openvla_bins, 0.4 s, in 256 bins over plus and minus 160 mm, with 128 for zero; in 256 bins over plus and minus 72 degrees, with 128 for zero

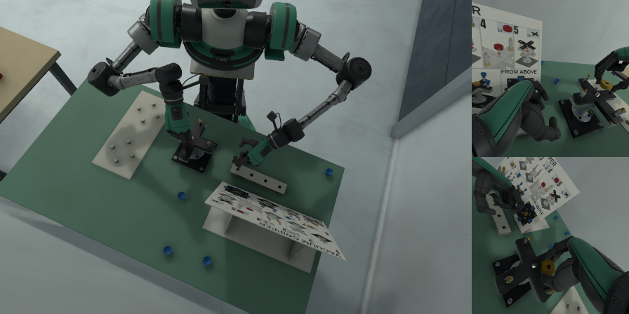R -175 -81 917, -7 37 93, 21 91 -34, 29, tips 15 24 124, 24 67 125, 6 68 125, -10 42 56, -22 42 51. L -1 -19 957, -76 -5 65, 38 -85 37, 24, tips 16 -20 107, 17 -74 107, 7 -44 74, -9 -40 66, -21 -39 59. Base. Camera 1004, 8 -37 -92

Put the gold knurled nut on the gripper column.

134 129 132 128 128 128 37 128 128 128 128 128 128 128 128 128 128 128 128 128 128 128 128 128 128 128 128 128 64 128 128 128 128 128 128 128 128 128 128 128 128 128 128 128 128 128 128
